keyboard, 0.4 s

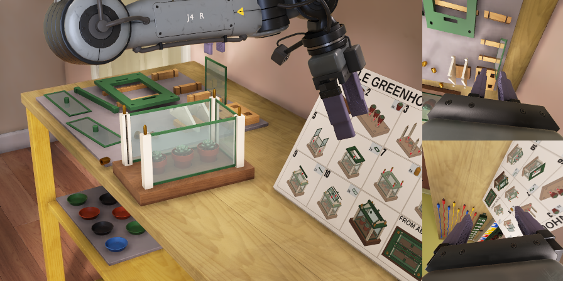R 228 427 1012, 35 92 -15, 39 0 92, 94. L 9 518 1707, 0 100 0, 84 0 54, 28. Base. Camera 688, 0 42 91, 100 0 0

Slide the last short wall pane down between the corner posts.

L> a4 f23 w33 e1
